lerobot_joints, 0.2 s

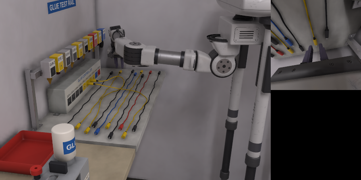R joints 2 94 87 78 -100 -72 21, 686 -477 50, -5 -38 -92, 99 -17 2, 21. Torso joints 573. Base. Camera 588 1285 573, 1 -93 -36, -100 0 -1
{"j1.pos": 1.5, "j2.pos": 93.9, "j3.pos": 86.9, "j4.pos": 77.9, "j5.pos": -100.4, "j6.pos": -72.2, "j7.pos": 21.2, "grip.pos": 19, "t1.pos": 573.0, "forward.pos": 0.0, "left.pos": 0.0, "turn_left.pos": 0.0}

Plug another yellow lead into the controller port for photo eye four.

{"j1.pos": 2.3, "j2.pos": 93.7, "j3.pos": 86.8, "j4.pos": 77.0, "j5.pos": -100.2, "j6.pos": -72.2, "j7.pos": 21.9, "grip.pos": 19, "t1.pos": 573.0, "forward.pos": 0.0, "left.pos": 0.0, "turn_left.pos": 0.0}
